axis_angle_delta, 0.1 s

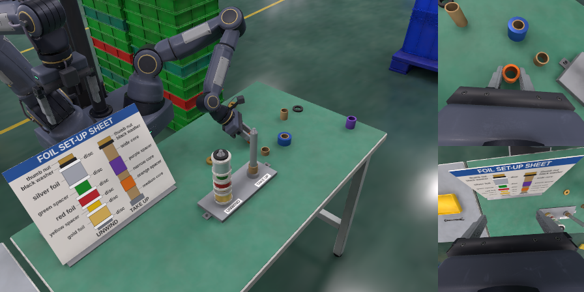R 372 -245 1215, 0 0 -100, 0 100 0, 110. L 461 328 823, 52 47 -71, 68 -74 1, 35. Base. Camera 1154 -540 1699, -55 54 -64, 73 68 -4

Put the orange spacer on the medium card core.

right position: 0.0 0.0 0.0; rotation: -0.22 -0.97 -0.06 0.1
left position: 0.1 -0.2 1.2; rotation: 0.32 -0.39 -0.86 0.9; gripper: 2.8
base: 0.0 0.0 0.0
